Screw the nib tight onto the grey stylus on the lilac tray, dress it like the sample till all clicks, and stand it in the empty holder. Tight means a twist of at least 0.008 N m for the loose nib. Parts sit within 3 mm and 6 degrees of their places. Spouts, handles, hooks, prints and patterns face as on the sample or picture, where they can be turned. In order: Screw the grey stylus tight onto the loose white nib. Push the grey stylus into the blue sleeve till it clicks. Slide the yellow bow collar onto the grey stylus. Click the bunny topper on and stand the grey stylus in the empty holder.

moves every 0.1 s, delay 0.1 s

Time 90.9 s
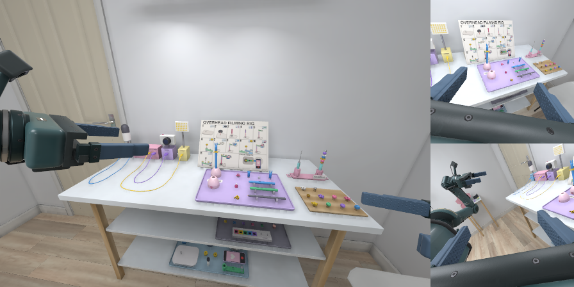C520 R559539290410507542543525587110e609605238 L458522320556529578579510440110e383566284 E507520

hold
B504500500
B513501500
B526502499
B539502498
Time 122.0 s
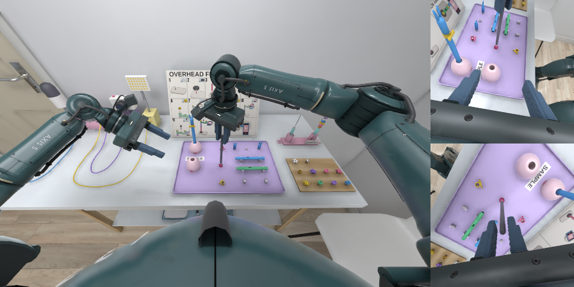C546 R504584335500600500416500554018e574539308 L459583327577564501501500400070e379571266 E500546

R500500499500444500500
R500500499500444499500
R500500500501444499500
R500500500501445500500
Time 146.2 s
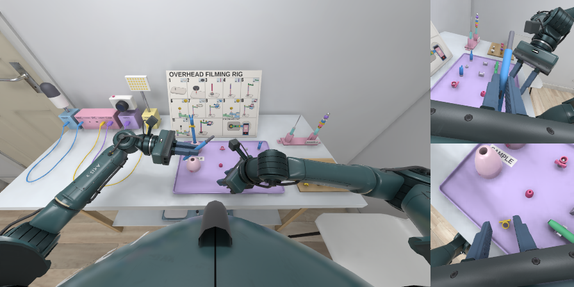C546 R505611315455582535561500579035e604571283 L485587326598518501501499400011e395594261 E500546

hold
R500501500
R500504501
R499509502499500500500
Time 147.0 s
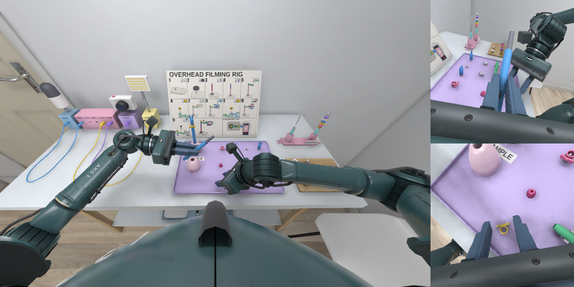C546 R504618317455583534561500579035e602573284 L485587326598518501501499400011e396594261 E500546

hold
hold
hold
R500500500500500500483
hold
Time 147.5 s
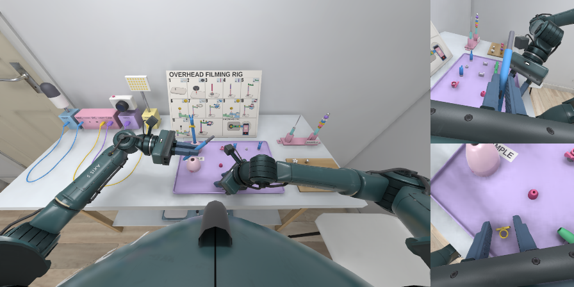C546 R503620318455583534561500579035e601575284 L485587326598518501501499400011e396594261 E500546

hold
hold
hold
hold
R500500500500500500494
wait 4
R500495500
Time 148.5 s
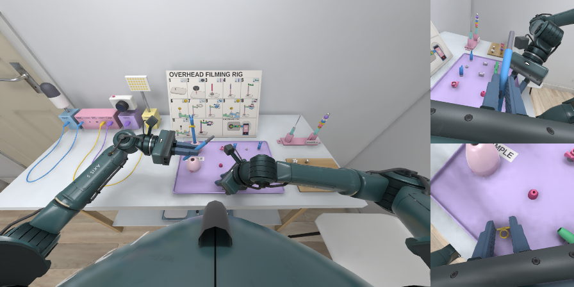C546 R503620318455583534561500579024e601575284 L485587326598518501501499400011e396594261 E500546

R500489500499501500500
R502481501497505501500
R504474502493510503500
R508469504486520505500
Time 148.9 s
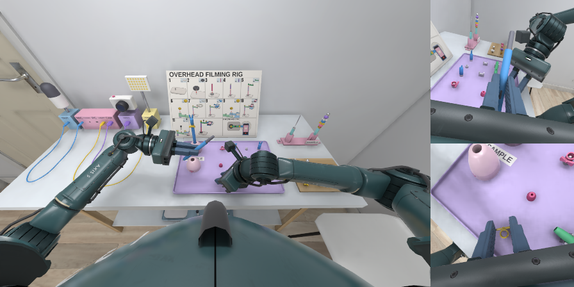C546 R503615318456583534564502577024e601573285 L485587326598518501501499400011e396594261 E500546

R512468505479530507500e499490507
R514468506476536507500e498489509
R514469507476538506500e496489510 L500500500
R513469506477539506500
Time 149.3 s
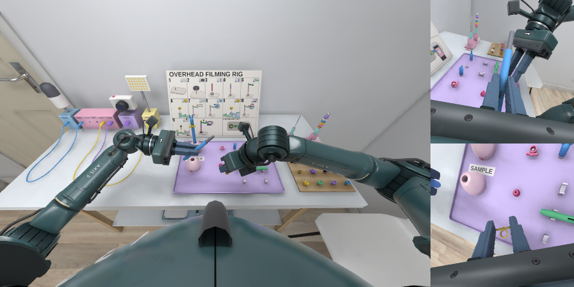C546 R508601320460588528587526541024e601569288 L485587326598518501501499400011e396594262 E500546

R514468506477540505500
R515469506478541504500 L498500500
R514469506479541503500
R514468506480541501500 L505500500
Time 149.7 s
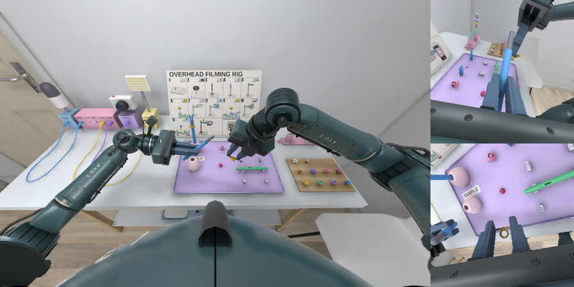C546 R514587322467593519590537475024e599564292 L484587326598518501501499400011e395594261 E500546

R514468507480541500500e496475512 L515501500
R514469506481542500500e502459510 L528500500
R514469506483542499500e505454507 L537500500
R512473505485538498500e504459504 L540500500500499501500
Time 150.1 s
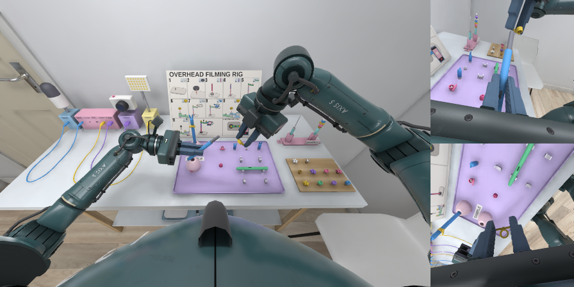C546 R520573325475596508556521420024e597553297 L491587326598517500501499400011e399595264 E500546

R510478505487533498500e502465502 L536500501
R507488504491526498500e502477500 L526499500
R504499503494518498500e502487500 L515500500
R501506501496510499500e502492499 L507500500e504500501
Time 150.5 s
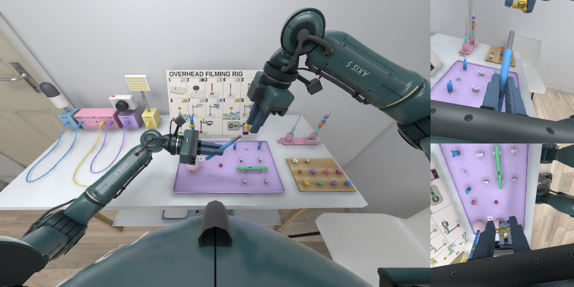C546 R524564327480598501510503401024e598538298 L505587326598518501501499400011e406597269 E500546

R499509500e502496499 Le502502501
R499507500500501500500
R499502500
hold
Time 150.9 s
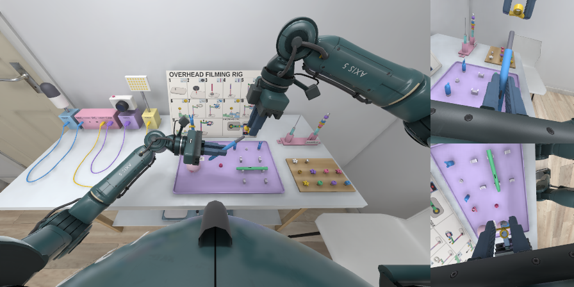C546 R524567327482598500501500400024e599536297 L507587326598518501501499400011e408597270 E500546

hold
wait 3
L499500501
hold
L500500500
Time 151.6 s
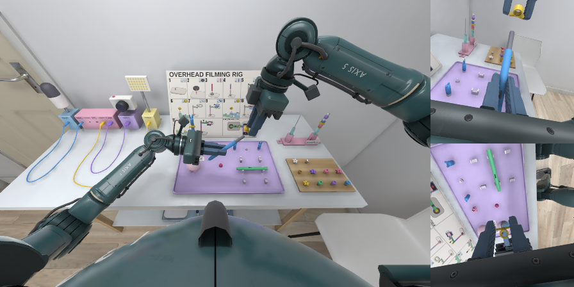C546 R524567327481598500501500400024e599536297 L507587326598518501501499400011e408597270 E500546

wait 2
R502504500
R504508501500500499500
R504511501
R503512501501500499500
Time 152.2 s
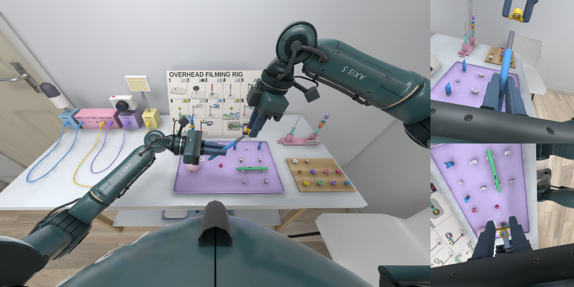C546 R525569327482598500501500400024e600537297 L507587326598518501501499400011e408597270 E500546

R500510500
R496508500500500499500
R493508500
R491509500
